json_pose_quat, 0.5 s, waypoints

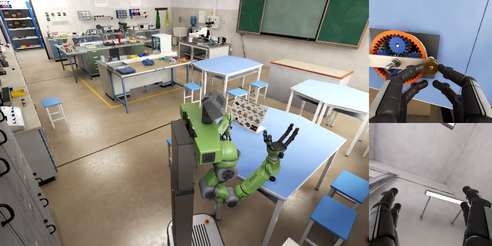R 325 -239 693, -9 -8 99, -99 -8 -9, 126, tips 18 -74 147, 18 74 147, -18 74 147, -18 -74 147. L 393 505 86, 0 0 -100, 53 -85 0, 23, tips 19 20 147, 18 -19 147, -18 -12 144, -18 12 145. Base. Camera -294 -953 1233, 17 84 -51, 98 -20 0
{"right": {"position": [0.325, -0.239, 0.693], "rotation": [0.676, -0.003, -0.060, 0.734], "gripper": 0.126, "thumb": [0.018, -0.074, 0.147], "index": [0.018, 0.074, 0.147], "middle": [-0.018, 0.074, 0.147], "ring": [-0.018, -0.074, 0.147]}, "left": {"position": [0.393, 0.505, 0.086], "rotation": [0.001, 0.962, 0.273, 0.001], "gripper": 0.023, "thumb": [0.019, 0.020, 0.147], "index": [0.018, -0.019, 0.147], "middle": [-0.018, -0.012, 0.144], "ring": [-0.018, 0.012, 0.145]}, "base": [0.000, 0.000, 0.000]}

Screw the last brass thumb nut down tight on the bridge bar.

{"left": {"position": [0.394, 0.504, 0.087], "rotation": [0.001, 0.955, 0.296, 0.001], "gripper": 0.028, "thumb": [0.019, 0.023, 0.147], "index": [0.018, -0.021, 0.147], "middle": [-0.018, -0.016, 0.145], "ring": [-0.018, 0.016, 0.145]}}
